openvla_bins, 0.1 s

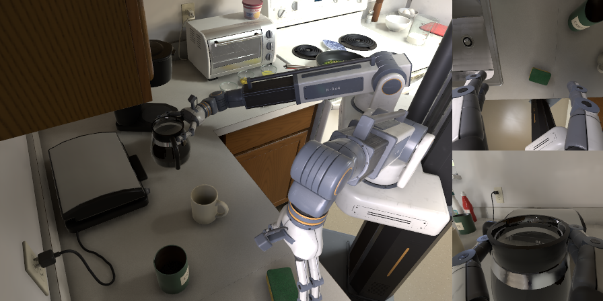R -194 -68 1102, -68 49 -55, -73 -47 49, 99, tips 0 -56 146, 12 57 147, -12 63 147. L 110 216 599, -9 78 62, -38 -60 70, 126, tips 0 75 145, 12 -74 147, -12 -74 147. Camera 825, 2 -74 -68

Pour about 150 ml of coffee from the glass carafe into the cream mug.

128 128 128 128 128 128 164 128 131 128 128 125 128 128 125 128 128 128 128 128 128 128 255 128 128 128 128 128 128 128 128 128
